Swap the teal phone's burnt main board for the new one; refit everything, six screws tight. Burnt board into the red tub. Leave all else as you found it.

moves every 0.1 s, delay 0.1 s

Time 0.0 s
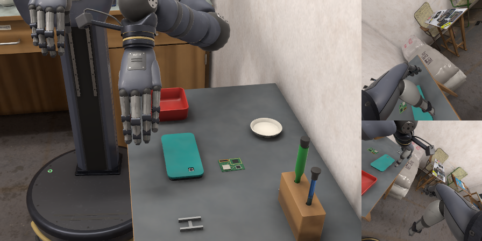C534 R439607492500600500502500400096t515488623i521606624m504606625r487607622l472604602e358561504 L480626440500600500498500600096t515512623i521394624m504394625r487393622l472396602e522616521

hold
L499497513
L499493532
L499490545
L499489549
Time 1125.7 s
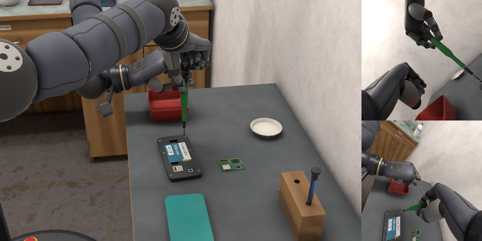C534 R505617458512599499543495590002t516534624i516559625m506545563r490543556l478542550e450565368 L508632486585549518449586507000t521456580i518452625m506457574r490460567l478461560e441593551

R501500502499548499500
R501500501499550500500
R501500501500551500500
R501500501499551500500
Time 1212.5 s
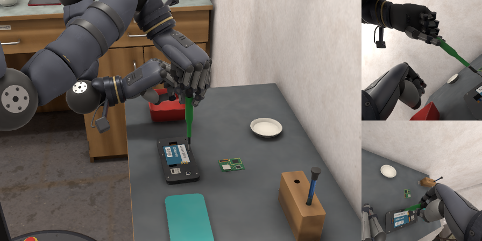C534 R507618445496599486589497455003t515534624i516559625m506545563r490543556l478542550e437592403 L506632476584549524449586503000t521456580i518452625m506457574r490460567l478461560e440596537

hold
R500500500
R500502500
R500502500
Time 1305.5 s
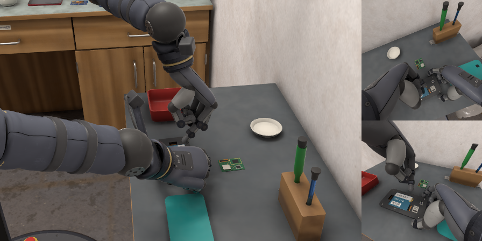C534 R503649427490584554598500517050t515503624i515592626m506543574r490540566l479539559e427569358 L505634437467587463410460484000t521456580i518452625m506457574r490460567l478461560e458586522

R500501500t499498500i501500500
Rt500501500i500499500
hold
Rt500503500
Ri500499500
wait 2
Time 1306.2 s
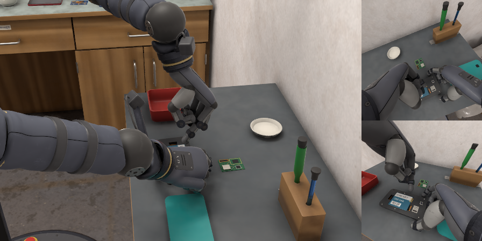C534 R503649427490584554598500517052t516501624i515593625m506543574r490540566l479539560e427569358 L505634437468587463410460484000t521456580i518452625m506457574r490460567l478461560e458586522

R500501500i500499500
Rt499502501
hold
Rt498502501
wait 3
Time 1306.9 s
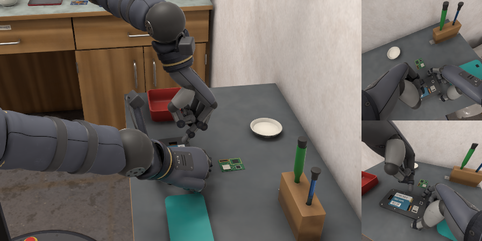C534 R504649427490584554598501517051t516501625i515592625m506543574r490540566l479539560e427569358 L505634437468587463410460484000t521456580i518452625m506457574r490460567l478461560e458586522

R500500501t498501499
hold
Rt498501499
R500500500t498501500
Rt498501500
Rt499506500i500495500
Rt500506500i500494500
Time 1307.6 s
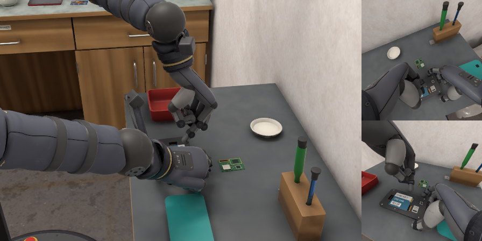C534 R503649427490584554598500517051t515502624i515592625m506543574r490540566l479539560e427569358 L505634437468587463410460484000t521456580i518452625m506457574r490460567l478461560e458586522

Rt500506500i500494500
Rt500506500i500494500
Ri500499500
Ri500495500
Rt500509500i500491500m500500497r500501498l500500498
Rt500511500i500488500r500500497l501500497
Rm500500497
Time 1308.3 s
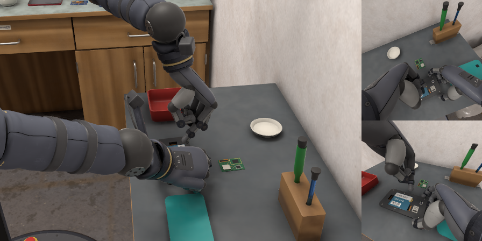C534 R503649427490584554598500517043t515507624i515586625m506543574r490540566l479539559e427569358 L505634437468587463410460484000t521456580i518452625m506457574r490460567l478461560e458586522

Rt500512500m500500497r500500497l501501497
Ri501489500m500500497r500500497
Rm500500497l500500498
Rm500500497r500500497l500500498
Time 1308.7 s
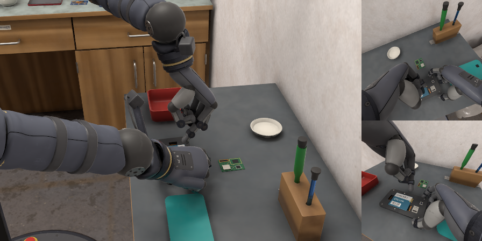C534 R504649427490584554598500517042t515507624i515585625m506543569r490540561l479540555e427569358 L505634437468587463410460484000t521456580i518452625m506457574r490460567l478461560e458586522

hold
Rm500500497r500501497l500501498
hold
Rm500500497r500501498l500501498
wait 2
Rt500506500i500494500m500501500
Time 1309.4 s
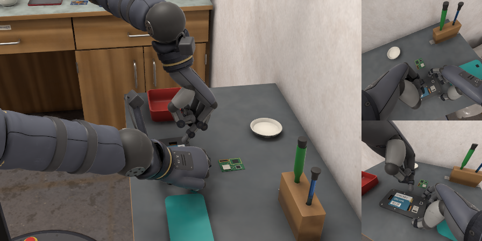C534 R504649427490584554598500517042t515507624i515585625m506543564r490541557l478541552e427569358 L505634437468587463410460484000t521456580i518452625m506457574r490460567l478461560e458586522

Rt500501500i500499500m500500501l500500501
Rt500499500i500501500r500500501
Rt500498500i500502500
hold
Ri500501500
Rt500499500i500501500
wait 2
R500501500500500499500
Ri500501500
R499501500500500499500
